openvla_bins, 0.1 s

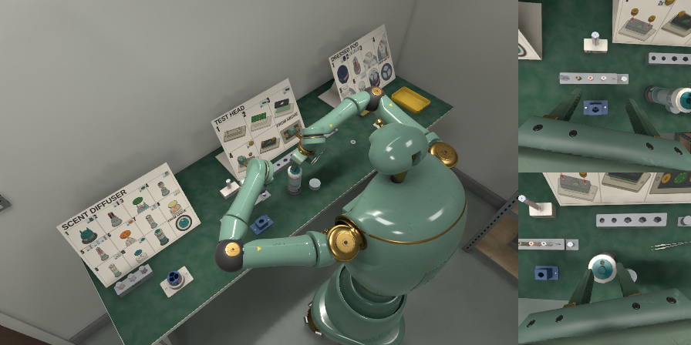R 151 -33 1365, -18 45 87, 61 -64 46, 40. L -20 63 1286, -10 32 94, 89 -39 23, 80. Base. Camera 2090, -6 -60 -79

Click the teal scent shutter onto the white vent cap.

140 118 131 129 128 129 94 128 128 128 128 128 128 185 128 128 128
